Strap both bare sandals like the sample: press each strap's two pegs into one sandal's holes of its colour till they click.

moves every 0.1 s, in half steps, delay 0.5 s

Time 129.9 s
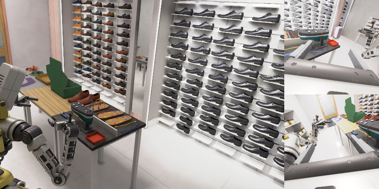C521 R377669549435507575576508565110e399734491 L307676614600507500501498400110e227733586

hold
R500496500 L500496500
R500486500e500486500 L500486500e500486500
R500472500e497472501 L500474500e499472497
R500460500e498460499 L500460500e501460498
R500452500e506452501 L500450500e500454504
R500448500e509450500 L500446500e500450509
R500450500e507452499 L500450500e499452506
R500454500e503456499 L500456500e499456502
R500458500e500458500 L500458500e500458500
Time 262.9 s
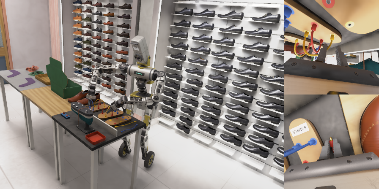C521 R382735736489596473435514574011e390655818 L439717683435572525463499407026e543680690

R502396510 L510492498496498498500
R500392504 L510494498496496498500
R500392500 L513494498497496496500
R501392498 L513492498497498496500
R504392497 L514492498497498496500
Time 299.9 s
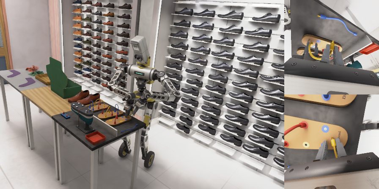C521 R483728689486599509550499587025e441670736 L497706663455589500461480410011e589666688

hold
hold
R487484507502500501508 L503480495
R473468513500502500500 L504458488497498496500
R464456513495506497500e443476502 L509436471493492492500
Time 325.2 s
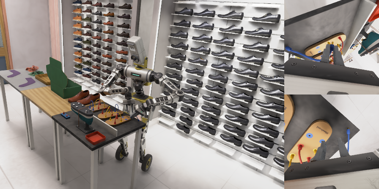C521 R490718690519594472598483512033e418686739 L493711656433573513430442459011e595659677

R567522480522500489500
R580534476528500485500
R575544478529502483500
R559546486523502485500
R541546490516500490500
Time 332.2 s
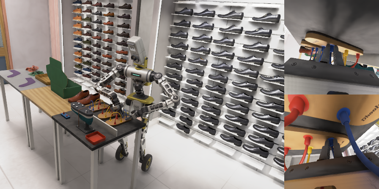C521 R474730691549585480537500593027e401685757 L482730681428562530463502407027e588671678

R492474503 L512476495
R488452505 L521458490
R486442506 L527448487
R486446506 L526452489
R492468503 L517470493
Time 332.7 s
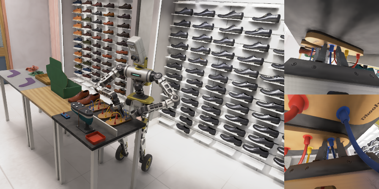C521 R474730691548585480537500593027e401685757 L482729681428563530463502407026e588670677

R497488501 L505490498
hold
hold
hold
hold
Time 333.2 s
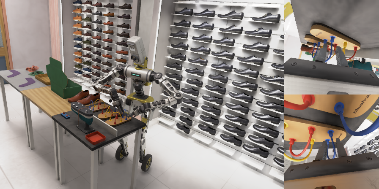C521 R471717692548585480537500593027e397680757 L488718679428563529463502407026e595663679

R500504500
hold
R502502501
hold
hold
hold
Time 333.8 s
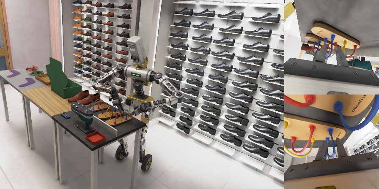C521 R471717692548585480537500593027e397680757 L488718679428563530463502407026e595663679

R497480501500500500506 L503484499500500500506
R494458503 L505464498
R486434506 L510444494
R477422510 L515434492
R464426517 L525430486
R456440524e466458527 L536434483
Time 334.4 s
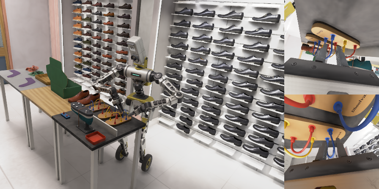C521 R471717692548585481537500593027e397679757 L488718679428563530463502407028e595663679

R461464523e473470531 L537454481
R473486513 L532474483
R487498507 L523492487
L515498492
hold
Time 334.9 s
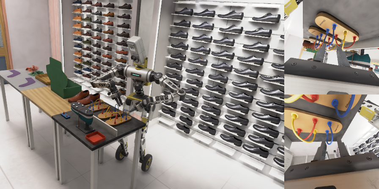C521 R464699695548585480537501593033e390670759 L493702676428563529463502407032e601655681

hold
hold
hold
hold
hold
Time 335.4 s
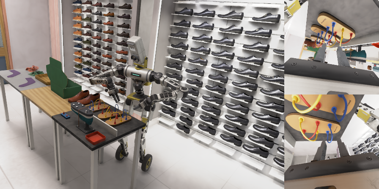C521 R460696698548585480537500593033e388668762 L499697673428563530463502407032e605652684

hold
hold
hold
hold
hold
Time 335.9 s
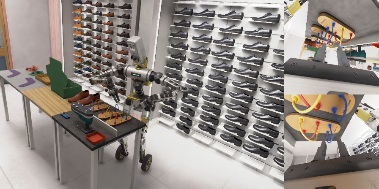C521 R460696698548585480537500593033e388668762 L499697673428563530463502407032e605652684

hold
hold
hold
hold
hold
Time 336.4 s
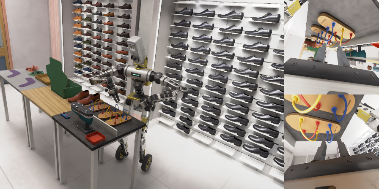C521 R460696698548585480537500593033e388668762 L499697673428563530463502407032e604652684

done
